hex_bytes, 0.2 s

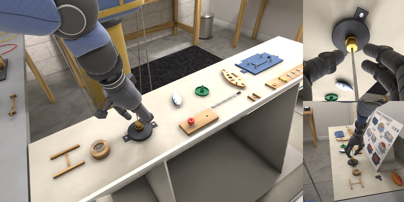R -87 404 390, 12 95 28, -77 -9 64, 28, tips 0 -26 176, 15 24 178, -15 25 178. Base. Camera 484, -6 66 75, 100 10 0

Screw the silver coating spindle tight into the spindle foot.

8007F981B6948733A1CDA800800800800800800800800800800800800
